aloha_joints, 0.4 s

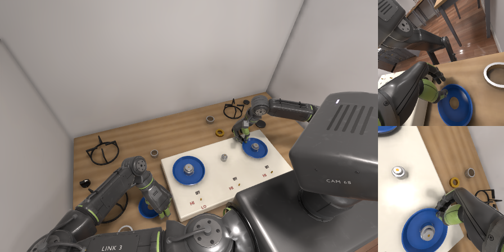R joints 71 48 -76 112 73 -86 31, 407 -179 75, -40 -24 -89, 76 45 -46, 0, tips 14 40 124, 24 53 124, 5 53 123, -10 43 56, -22 42 51. L joints 71 75 -92 119 111 -87 -111, 250 295 40, 0 0 -100, 87 49 0, 21, tips 15 -29 124, 24 -65 125, 6 -65 125, -10 -41 66, -22 -39 60. Torso joints 451. Base. Camera -8 299 799, 61 -27 -74, -37 -93 3
[1.245, 1.311, -1.601, 2.072, 1.945, -1.511, -1.933, 0.22, 0.015, -0.029, 0.124, 0.024, -0.065, 0.125, 0.006, -0.065, 0.125, -0.010, -0.041, 0.066, -0.022, -0.039, 0.060, 1.236, 0.838, -1.324, 1.956, 1.273, -1.507, 0.546, 0.00, 0.014, 0.040, 0.124, 0.024, 0.053, 0.124, 0.005, 0.053, 0.123, -0.010, 0.043, 0.056, -0.022, 0.042, 0.051, 0.451, 0.000, 0.000, 0.000]

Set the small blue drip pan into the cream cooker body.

[1.200, 1.292, -1.620, 2.043, 1.905, -1.464, -1.960, 0.22, 0.015, -0.029, 0.124, 0.024, -0.065, 0.125, 0.006, -0.065, 0.125, -0.010, -0.041, 0.066, -0.021, -0.039, 0.059, 1.236, 0.840, -1.324, 1.960, 1.274, -1.510, 0.547, 0.06, 0.014, 0.037, 0.124, 0.024, 0.058, 0.124, 0.006, 0.058, 0.123, -0.011, 0.042, 0.056, -0.021, 0.041, 0.052, 0.451, 0.000, 0.000, 0.000]
